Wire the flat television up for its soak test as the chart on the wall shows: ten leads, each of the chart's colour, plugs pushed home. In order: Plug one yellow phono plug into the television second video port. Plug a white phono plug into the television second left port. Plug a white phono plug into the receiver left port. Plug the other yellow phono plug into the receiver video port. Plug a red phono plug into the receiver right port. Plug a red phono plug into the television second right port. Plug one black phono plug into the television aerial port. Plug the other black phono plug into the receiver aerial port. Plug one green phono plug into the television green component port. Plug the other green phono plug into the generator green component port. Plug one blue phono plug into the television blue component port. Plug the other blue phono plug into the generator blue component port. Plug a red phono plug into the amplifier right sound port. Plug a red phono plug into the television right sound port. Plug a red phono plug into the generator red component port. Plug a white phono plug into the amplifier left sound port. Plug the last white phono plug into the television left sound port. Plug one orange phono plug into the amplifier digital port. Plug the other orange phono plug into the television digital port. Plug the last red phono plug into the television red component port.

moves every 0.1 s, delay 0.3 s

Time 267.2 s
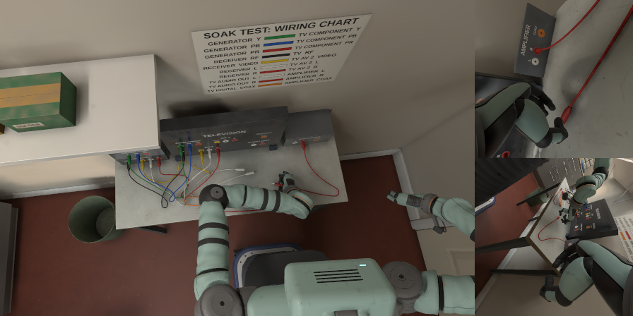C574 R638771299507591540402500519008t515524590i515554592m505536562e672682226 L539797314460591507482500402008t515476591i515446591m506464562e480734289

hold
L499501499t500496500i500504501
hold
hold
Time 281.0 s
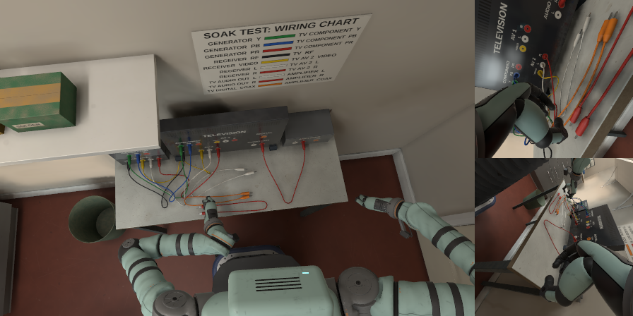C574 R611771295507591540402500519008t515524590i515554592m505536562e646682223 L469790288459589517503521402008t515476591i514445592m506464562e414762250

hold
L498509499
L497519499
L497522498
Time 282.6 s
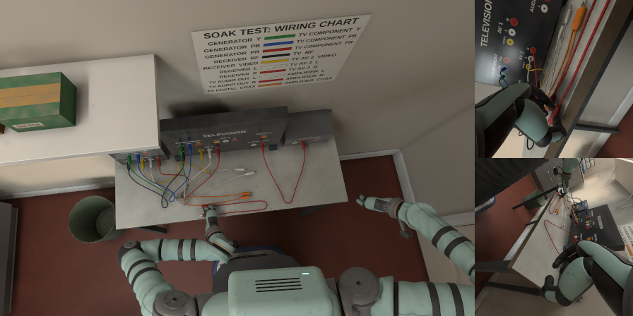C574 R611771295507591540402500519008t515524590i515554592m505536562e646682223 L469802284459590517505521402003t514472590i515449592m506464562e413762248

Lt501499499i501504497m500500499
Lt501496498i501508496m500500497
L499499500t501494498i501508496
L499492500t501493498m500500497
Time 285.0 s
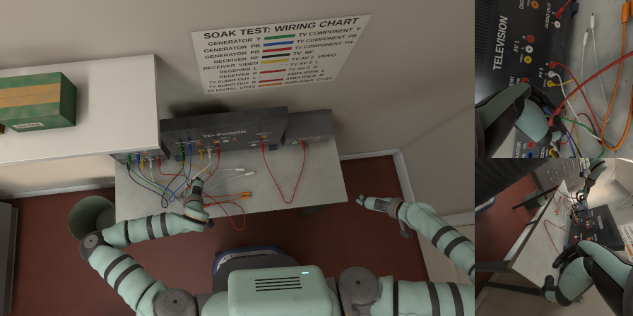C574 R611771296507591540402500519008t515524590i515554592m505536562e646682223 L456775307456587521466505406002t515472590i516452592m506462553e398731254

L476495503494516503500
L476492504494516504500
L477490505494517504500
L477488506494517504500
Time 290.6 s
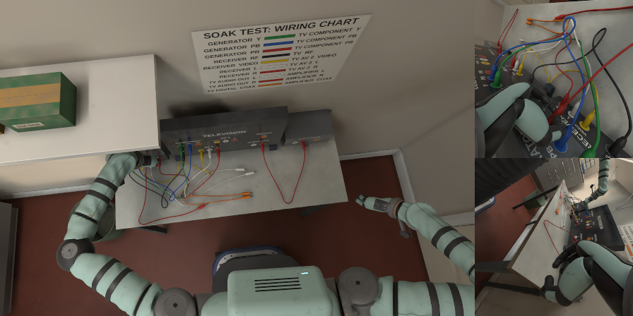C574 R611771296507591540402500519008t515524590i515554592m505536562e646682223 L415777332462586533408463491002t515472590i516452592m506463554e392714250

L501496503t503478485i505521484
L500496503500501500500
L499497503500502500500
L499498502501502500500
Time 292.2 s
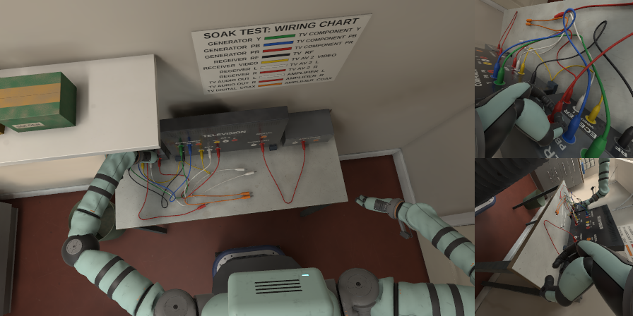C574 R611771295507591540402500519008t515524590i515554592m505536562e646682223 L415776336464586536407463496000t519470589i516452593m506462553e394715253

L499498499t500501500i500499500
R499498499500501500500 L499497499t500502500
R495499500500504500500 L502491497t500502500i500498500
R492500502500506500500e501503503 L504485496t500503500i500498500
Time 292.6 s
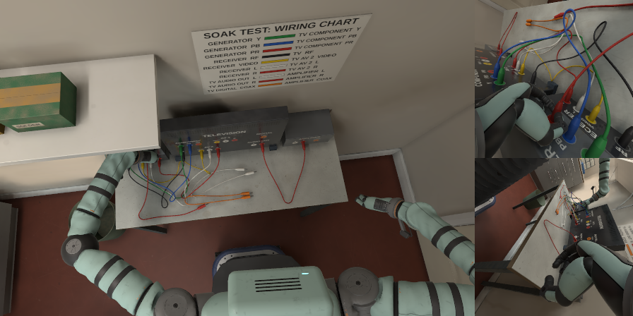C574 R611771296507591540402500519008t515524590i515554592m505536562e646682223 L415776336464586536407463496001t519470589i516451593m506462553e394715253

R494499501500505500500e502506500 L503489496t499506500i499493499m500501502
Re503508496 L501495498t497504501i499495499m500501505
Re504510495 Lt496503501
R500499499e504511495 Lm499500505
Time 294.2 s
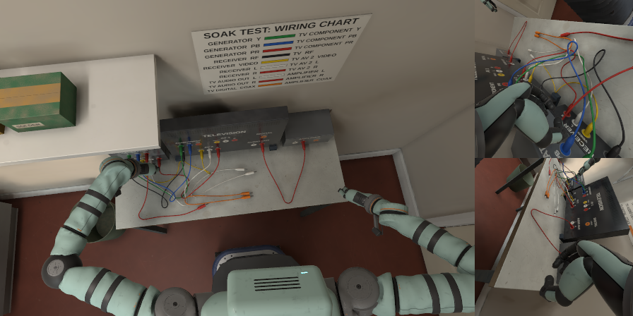C574 R598774302518592536410500544008t515524590i515554592m505536562e648688230 L417769322466587536406468489008t514475591i515446592m505464562e388708240

R456506521501511500500 L494501454502493493500
R454506522501511500500 L494501452502493492500
R454506521501510501500e475522561 L494500451502493492500
R453506520501510501500e468525557 L495500451502493492500
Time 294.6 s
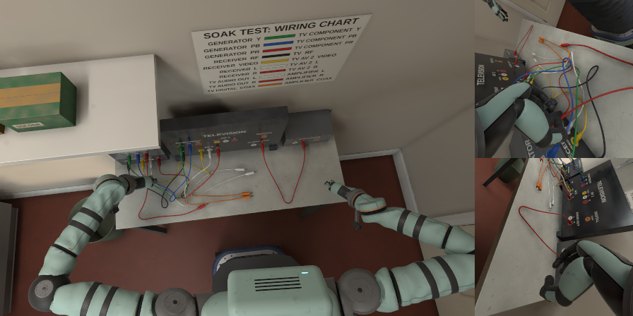C574 R585776308522592533416501554008t515524590i515554592m505536562e647692245 L415769309471589536405476481008t514476591i515445592m505464562e385703228

R453505517500511500500e462523554 L496500453502493492500
R451503513500512500500e456520550 L495500456502493492500
R450502510500512500500e450518545 L495501463502493492500e509490472
R449501507500512500500e446516540 L495500472502494493500e506499474
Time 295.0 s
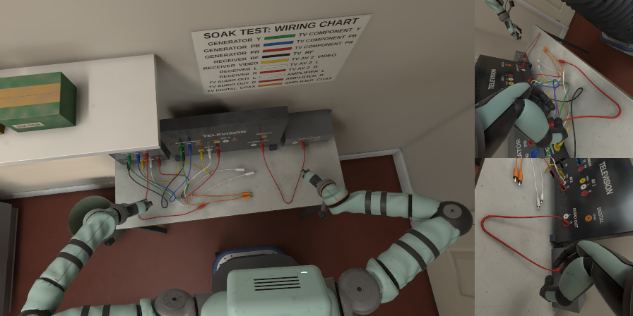C574 R565779318527591530426500567008t515524590i515554592m505536562e636701271 L413770288477590536405488470008t514476591i515445592m505464562e387688210

R448500504500512500500e442514534 L497500482501497495500e503502483
R448499503500513500500e439513527 L500499491500499498500
R451502503500514500500e438511521 L501499497
R453507503501515500500
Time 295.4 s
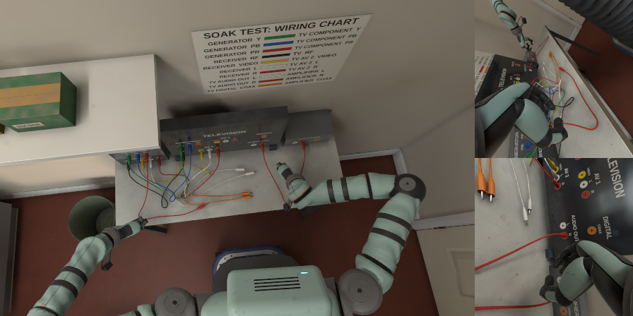C574 R543781322532591524439500579008t515524590i515554592m505536562e615709292 L411771274483591537408499460008t514476591i515445592m505464562e392681197

R459512504501516500500
R468515504500515501500
R478515503500513501500
R486513503500511500500
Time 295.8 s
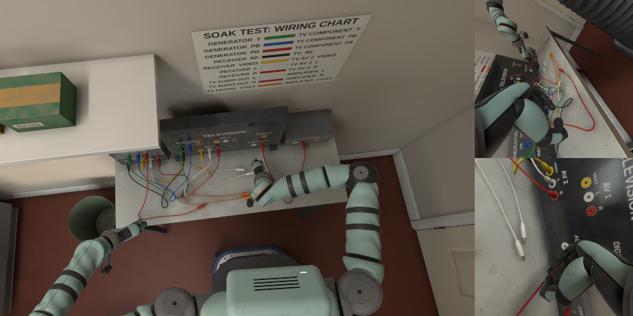C574 R521783324538591517459500591008t515524590i515554592m505536562e587714302 L411771273484591537408500460008t514476591i515445592m505464562e392682195

R493509501500507500500
R499503500
hold
hold
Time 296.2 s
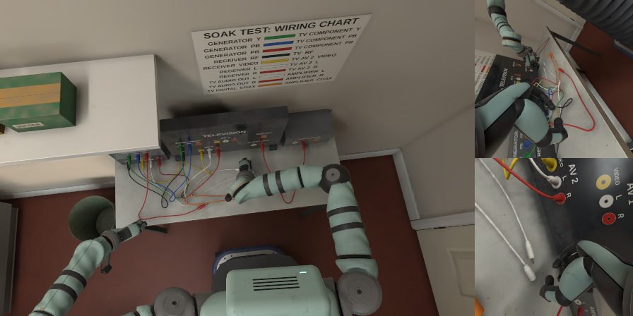C574 R511790326540591509477501597008t515524590i515554592m505536562e570721302 L411771273484591537408500460008t514476591i515445592m505464562e392681195

hold
hold
hold
R502499500 L502498499
hold
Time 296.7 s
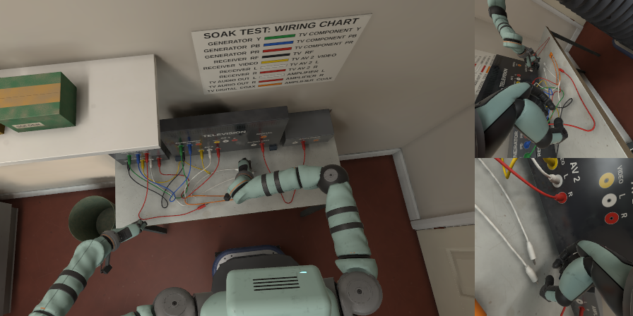C574 R511790326540591509478501597008t515524590i515554592m505536562e569722301 L411771273484591537408500460008t514476591i515445592m505464562e392681195

hold
R501498499
hold
R501500499
R501508498501499501500
R501516497501497501500
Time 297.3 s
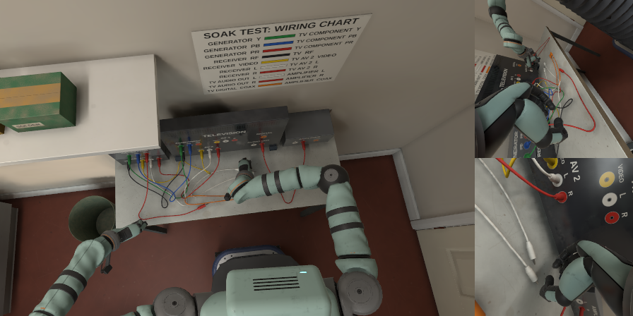C574 R511791326540591509478501597008t515524590i515554592m505536562e569722301 L411771273484591537408500460008t514476591i515445592m505464562e392681195

R501520498
R501519497500499500500
R502511492
R504504489
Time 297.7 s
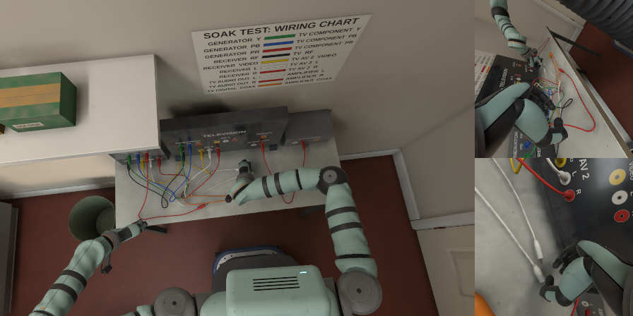C574 R511796326539591510475500597008t515524590i515554592m505536562e569724301 L411771273484591537408500460008t514476591i515445592m505464562e392681195

R504503490
R503504493
R502502496
R501500498
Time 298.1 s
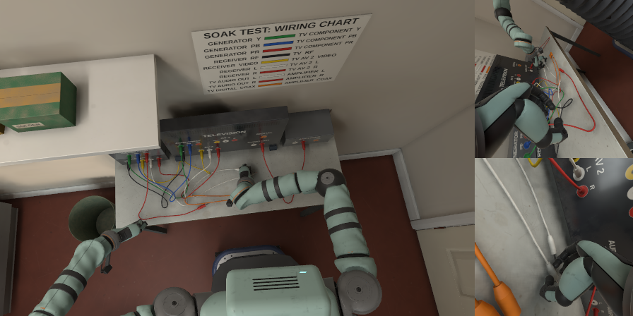C574 R512801323539591511475500597008t515524590i515554592m505536562e569729300 L411771273484591537408500460008t514476591i515445592m505464562e392681195

hold
Rt500502500i500497500
Rt500505500i501495500
hold
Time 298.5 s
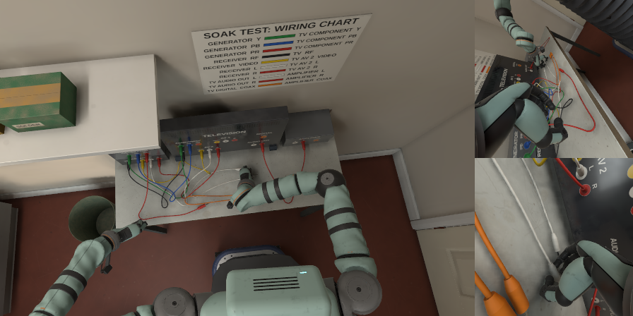C574 R512802321539591511475499597008t515524590i515555591m505536562e569729300 L411771273484591537408500460008t514476591i515445592m505464562e392681195

Ri501495500
Ri500496500
Rt500498500i500499500
Rt500501498i500497498m500500498
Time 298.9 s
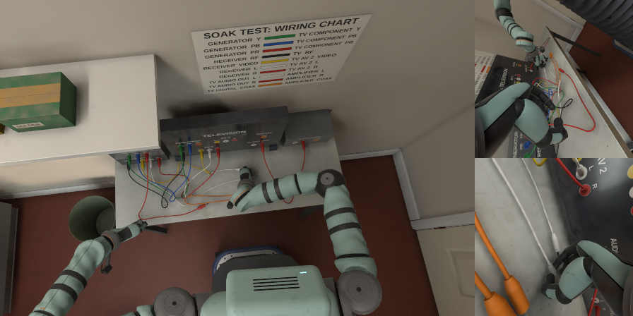C574 R512802321539591511475499597003t515528590i515551591m505536562e569729300 L411771273484591537408500460008t514476591i515445592m505464562e392681195

Rt501505497i501494497m500500497
R501498499t501506497i501494497
R501491499t501506498i501494498m500500497
R501483499t500503499i500497499m500500497
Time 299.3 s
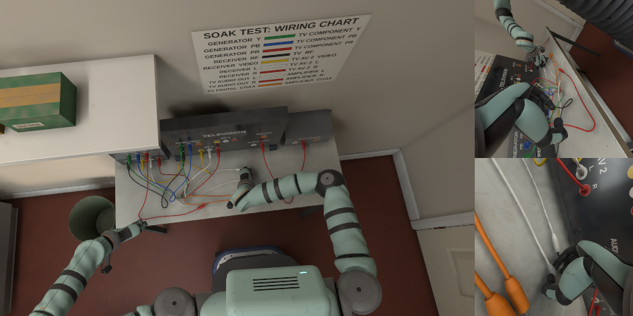C574 R512802321539591511475500597002t515528590i515550591m505536561e569729300 L411771273484591537408500460008t514476591i515445592m505464562e392681195

R501480499t500502500i500498500e501485503
R501481499m500500497
R501488499
Rt500504499i500496499
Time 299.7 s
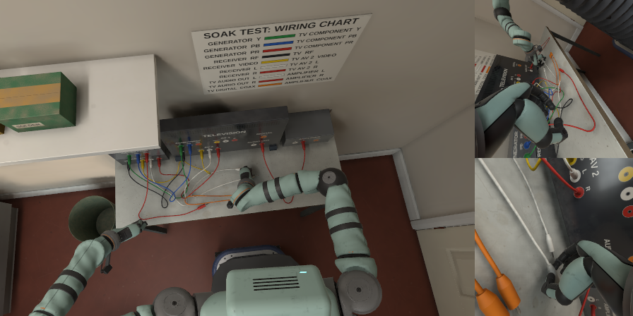C574 R512798321539591510475500597001t515529590i515549591m505536558e570727300 L411771273484591537408500460008t514476591i515445592m505464562e392681195

hold
Ri501496498m500501499
R501497499
R501488499
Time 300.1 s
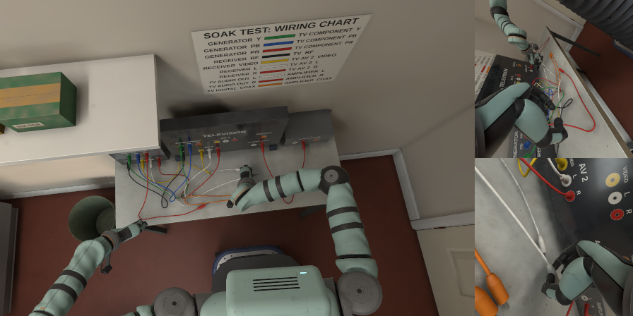C574 R512794321539591511475500597001t515528590i515549592m505536555e570723301 L411771273484591537408500460008t514476591i515445592m505464562e392681195

R502477500500499500500
R505471501499495499500
R509471502498491498500
R513478504498487497500t501505498i501495498
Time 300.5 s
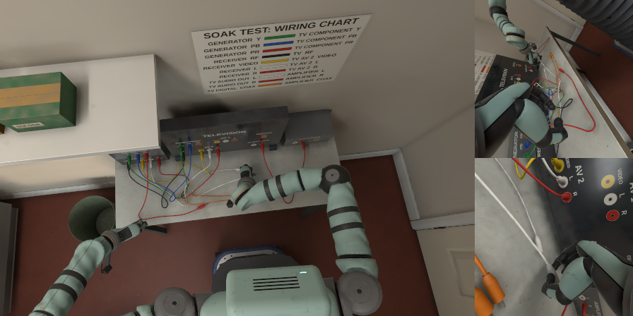C574 R513789321539591511474500597002t514529590i516549592m505537554e571720302 L411771273484591537408500460008t514476591i515445592m505464562e392681195

R515487506497485496500t501506497m500500499
R516493506497484496500i501494497
R517495506497483496500m500501499
R519496507497483496500t501504498i500495497m500501499
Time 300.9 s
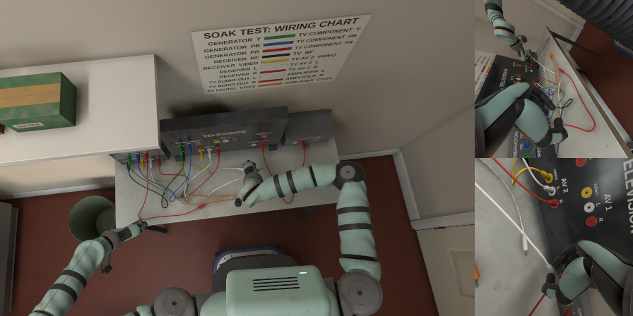C574 R517780323540590514459504591001t515529590i516548592m505537554e578715302 L411771273484591537408500460008t514476591i515445592m505464562e392681195

R520497507497484497500i500496498
R521498507497484497500t501505498i501495497
R521499507497484496500t501504499i501496498
R520498508497484496500
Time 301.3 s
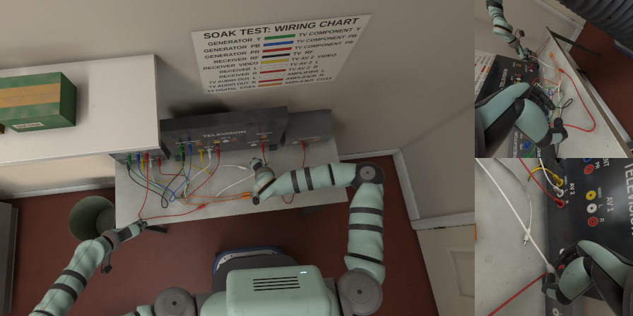C574 R524779326541589521438511577002t515529590i515548592m505538553e590713301 L411771273484591537408500460008t514476591i515445592m505464562e392681195

R520498507496483496500
R521498507496483496500t500505498
R521498507497484496500t500506497i501495497
R520498507497484496500t500505498i501495498
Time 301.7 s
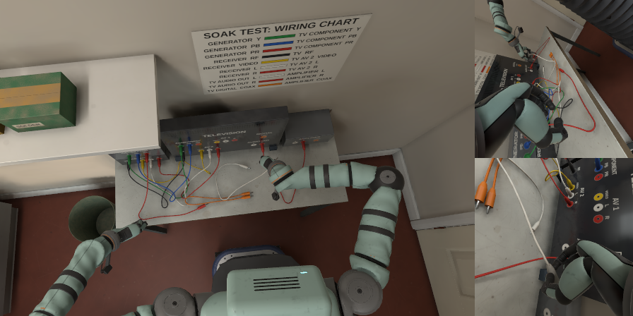C574 R533779330540587527421518559002t515528590i516548592m505538553e602711298 L411771273484591537408500460008t514476591i515445592m505464562e392681195

R520499507496484496500i501495497
R520500507497483496500i500495498e511492493
R519503507497483496500i500494497
R519507506497483496500t501506497i501494497
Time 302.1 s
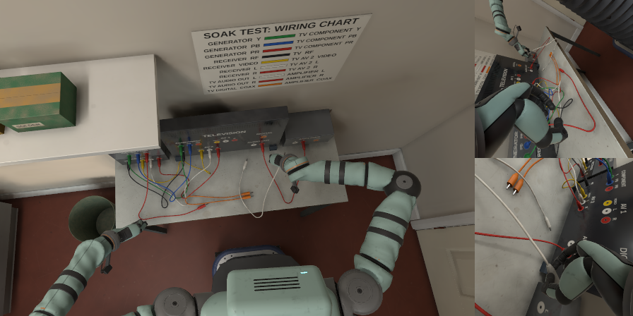C574 R542778334538587532410526536002t515529590i516548592m505538553e611708294 L411771273484591537408500460008t514476591i515445592m505464562e392681195

R518510506497484496500
R518515506497484496500
R517519507497484497500t500507497i501493496
R514521510498487497500t500508496i501492495
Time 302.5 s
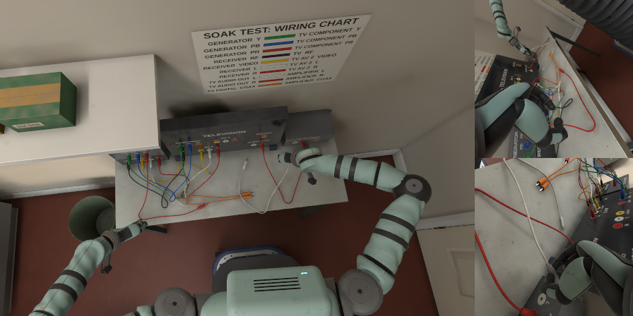C574 R550781337534586538406533510002t515529590i515548592m505538553e616706290 L411771273484591537408500460008t514476591i515445592m505464562e392681195

R512520512499491498500
R508515514499496499500
R503509514
R501504508
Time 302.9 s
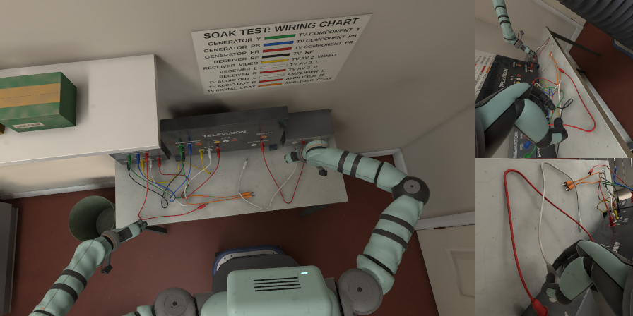C574 R556790341530586541408537489002t515529590i515548592m505538553e617710290 L411771273484591537408500460008t514476591i515445592m505464562e392681195

Rt501507497i502493496
Rt501504498i501495497
Ri501496498
Rt500503499m500499501
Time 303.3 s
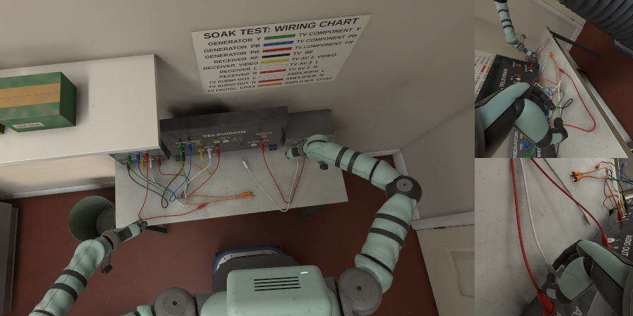C574 R557794346529587541408537487002t515529590i515548592m505538553e615714291 L411771273484591537408500460008t514476591i515445592m505464562e392681195

hold
R500498500
R500497501
R500497502
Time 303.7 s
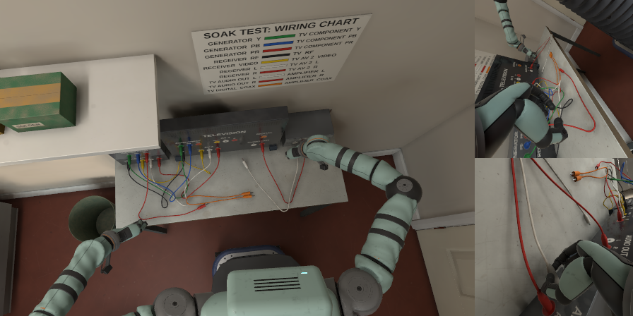C574 R557794346529586541408537487002t515528590i516548592m505538553e615714291 L411771273484591537408500460008t514476591i515445592m505464562e392681195

R500498503
R500498504501499500500
R500499504
R500499502
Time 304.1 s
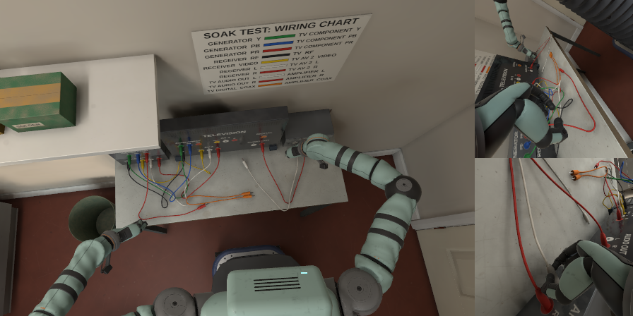C574 R557794347529586541408537487002t515528590i516548592m505537554e615714291 L411771273484591537408500460008t514476591i515445592m505464562e392681195

hold
Rt500505498
Rt500506497i500495497
Rt501509496i501492496
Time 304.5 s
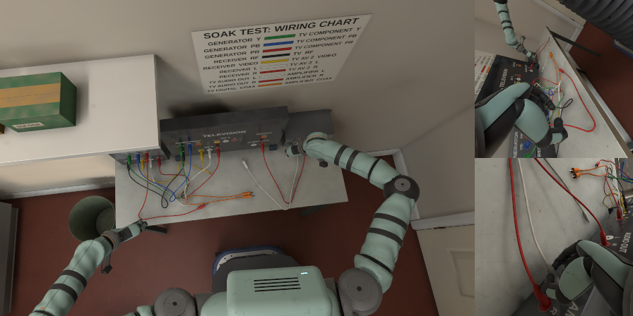C574 R557794349529586542408537487002t515528590i516548592m505537554e614715292 L411771273484591537408500460008t514476591i515445592m505464562e392681195

R501498502t502515492i503486491
R501498503500499500500t503521487i505481486
R501497503i505480485
R502497504501499500500t502521487m500501499
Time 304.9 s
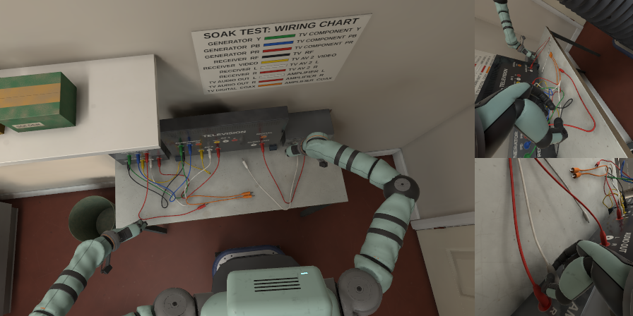C574 R557794349529586542408537486001t515529590i515548591m505537554e614715292 L411771273484591537408500460008t514476591i515445592m505464562e392681195

R502498504501499500500
R502497504501499500500
R502497505500499500500
R501497507500499500500
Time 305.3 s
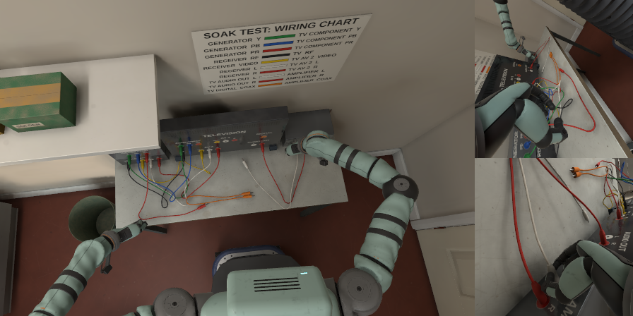C574 R557794350528586542409538485001t516530590i515549592m505538553e613715292 L411771273484591537408500460008t514476591i515445592m505464562e392681195

R501497508501499500500
R501497508
R500497509501499501500
R500496509
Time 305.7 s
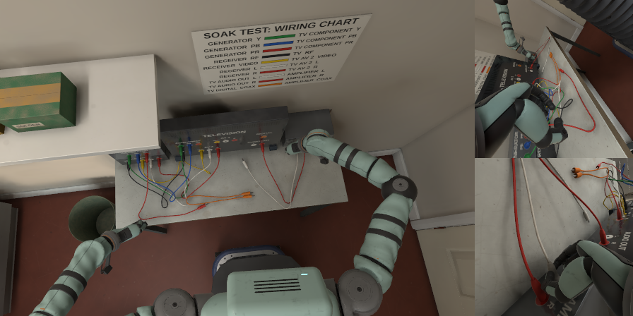C574 R557794351528586543409538483000t517531590i515549592m505538553e613716292 L411771273484591537408500460008t514476591i515445592m505464562e392681195

hold
R501496505501500500500
hold
hold
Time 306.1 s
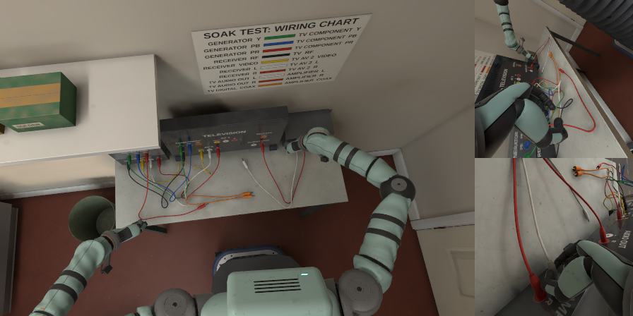C574 R557794353526586544409537482000t518532589i515549592m505538553e612717293 L411771273484591537408500460008t514476591i515445592m505464562e392681195

R501496503t499513492i503484490
R501496500t500504498i501495498
Rt500499500i500501500
R501495500t500499500 L502498500
R499489497t499498500i499501500 L510498505
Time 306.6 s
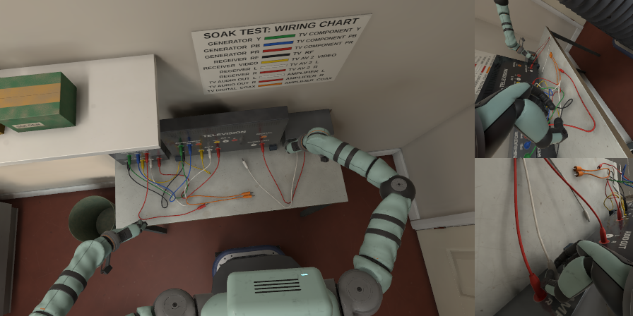C574 R557794353526586544409538481000t518532589i516549592m505538553e612717293 L411771273484591537408500460008t514476591i515445592m505464562e392681195

R497483491t499500500i500498499 L519499511500499500500
R502482480500502502500t500496500i500503499 L528500518500498500500e492508521
R510483472500504504500t498496500m500499504e523483486 L534501522500498501500
R518486471500505505500t498496501m500500505e527485481 L535501522
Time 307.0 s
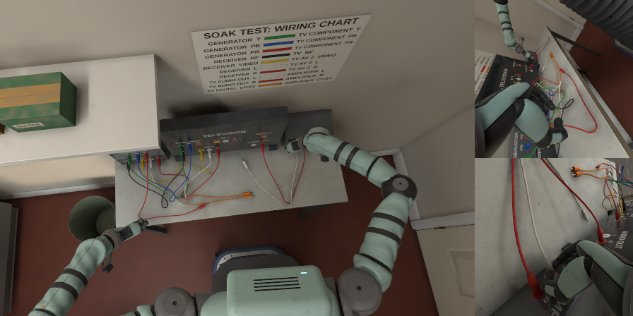C574 R557791352527585545409538482002t519530589i515552593m505538553e613715292 L413771274484591537408500460008t514476591i515445592m505464562e391681196

R525490473500506506500t497497501m500500505e530489476 L534501520501500499500
R529491473500506507500m500500505 L532501520
R533490469499506507500m500499504 L535502524501499500500
R536489466499506506500m500499504 L538502528501498500500
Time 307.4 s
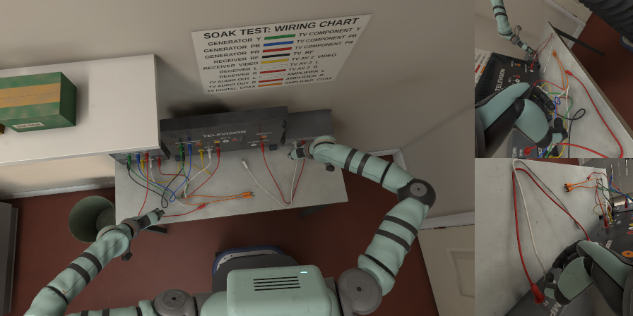C574 R560785342525586544407533487006t517527589i515554592m505537556e622708286 L426772283482592536409499458008t514476591i515445592m505464562e388685208

R538490465500505506500 L540502529
R539489465500505506500 L541503528500499500500
R539489465500506506500 L541502527500499500500
R538489465499506506500 L541501526
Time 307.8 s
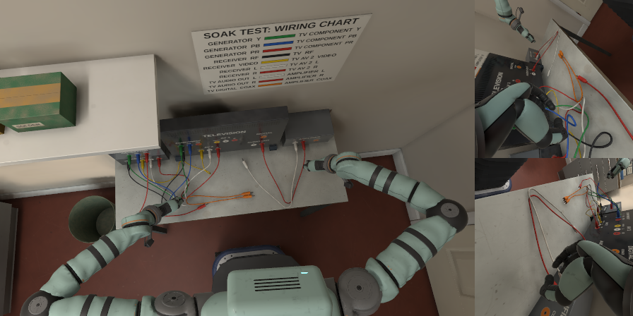C574 R574781329520588542403524496008t515525590i515555592m505537561e637703271 L442774294483591536410500457008t514476591i515445592m505464562e384703220

R538489465499505506500 L542501525501499500500
R537489465500506506500 L543500525
R536489467500507507500 L543499524500499501500
R533490471500507507500 L542499524
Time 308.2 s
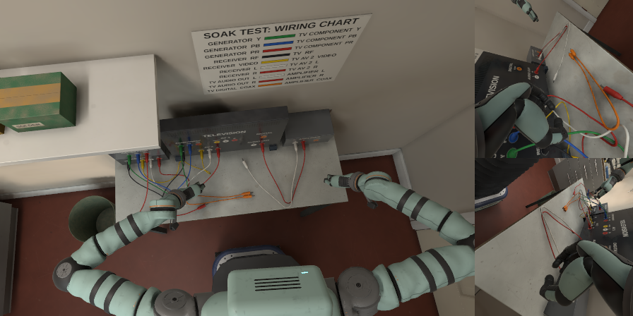C574 R591776314515590541401515504008t515525590i515555592m505537562e646695249 L460775307482592536410500456008t514476591i515445592m505464562e388724239

R526492477500506506500e499495464 L542500525
R518494483500504505500 L543502525500500500500
R508497491500502503500 L541507524500499500500
L538514522501499500500
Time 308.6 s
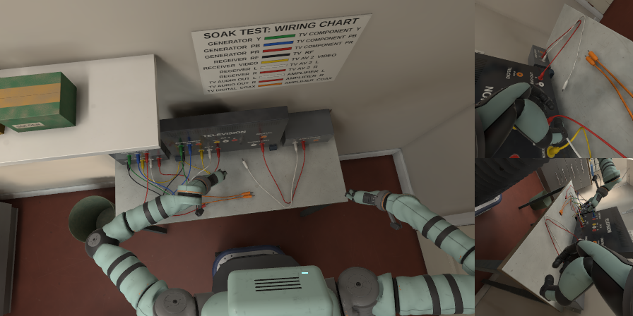C574 R606772300510591541401505514008t515525590i515555592m505537562e647686228 L479775318481591536411500454008t514476591i515445592m505464562e402735258

L532522519501499500500
L524526514
L516524509
L509518505501500500500
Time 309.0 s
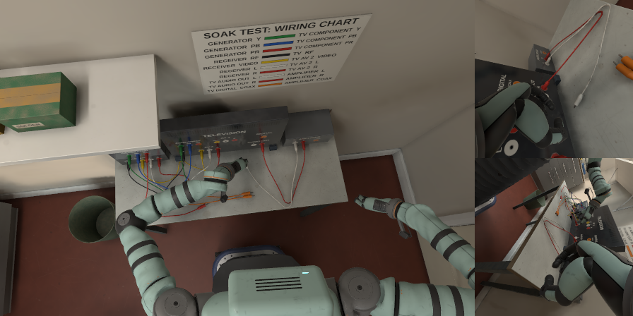C574 R611771295507591540402500518008t515525590i515555592m505537562e647686220 L498779330481592535412500453008t514476591i515445592m505464562e420741272

L504509501
R500498499 L500502499500500500500
hold
L499499499
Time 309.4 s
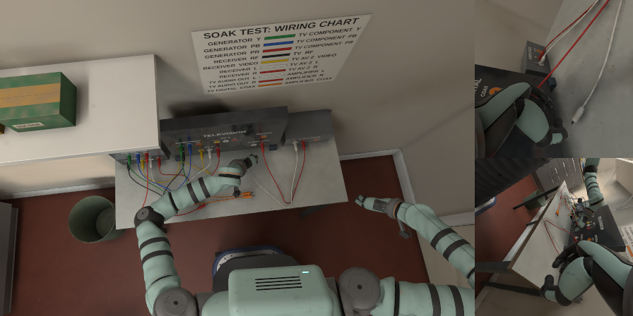C574 R611771295508591540402500518008t515525590i515555592m505537562e647686220 L507789335481591535412500452008t514476591i515445592m505464562e430747274

hold
hold
R498498499 L498499499
R497498499
hold
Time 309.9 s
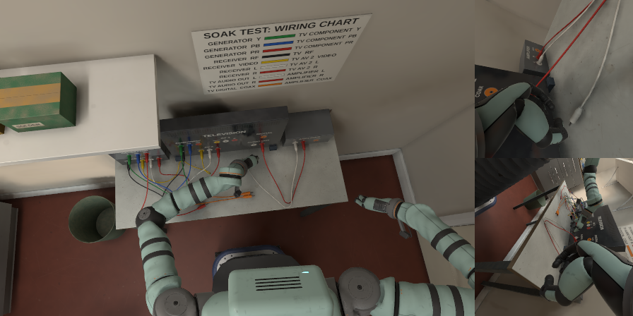C574 R611771295508591540402500518008t515525590i515555592m505537562e647686220 L507790335480591535412500452008t514476591i515445592m505464562e430748274

L499498499
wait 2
L500504498500501500500
L501513497
L501517497501502500500
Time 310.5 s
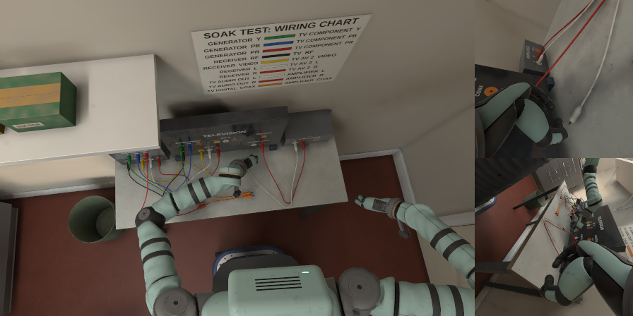C574 R610771295508591540402500518008t515525590i515555592m505537562e647686220 L506790335480591535412500452008t514476591i515445592m505464562e430748274

L501518498
L500517499
L499514498
L499508498
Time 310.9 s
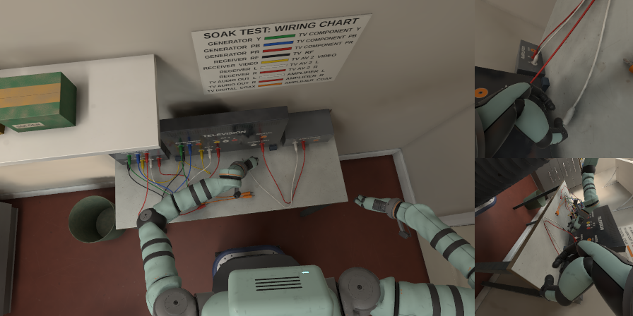C574 R610771295508591540402500518008t515525590i515555592m505537562e647686220 L507795334481591536411500453008t514476591i515445592m505464562e431750273

L499502499
hold
Lt501499500i500501500
Lt501495500i501505500
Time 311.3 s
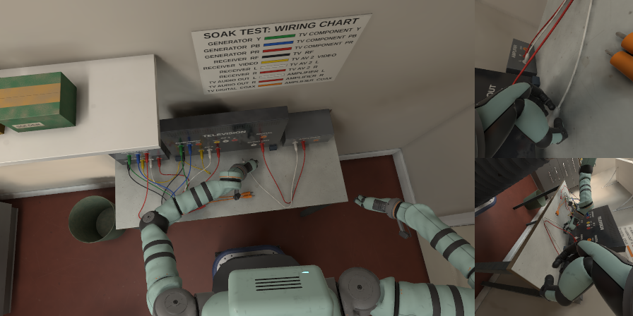C574 R610771295508591540402500518008t515525590i515555592m505537562e647686220 L507802334481591536411500454008t514476591i515446591m505464562e432753271

hold
hold
Li500504501
Lt500503500i499500500
